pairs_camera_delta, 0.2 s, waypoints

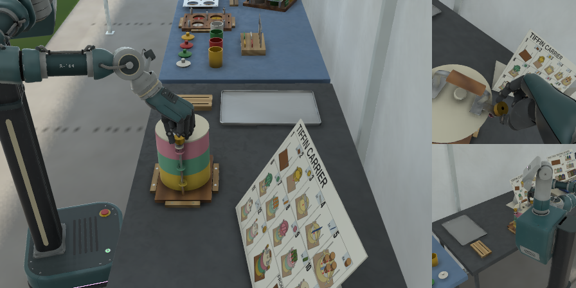R -89 -18 1183, 1 82 58, 98 10 -15, 6, tips 3 32 125, 26 60 126, 6 45 69, -10 42 61, -21 41 56. Base. Camera 867, -1 -82 -58

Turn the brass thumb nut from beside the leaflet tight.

position x=+0 y=+0 z=+0 grip=-6 thumb thumb_x=+13 thumb_y=+9 thumb_z=-3 index index_x=-7 index_y=-9 index_z=-4 middle middle_x=+0 middle_y=+0 middle_z=+0 ring ring_x=+0 ring_y=+0 ring_z=+0 little little_x=+0 little_y=+0 little_z=-1 | base forward=+0 left=+0 turn_left=+0.0
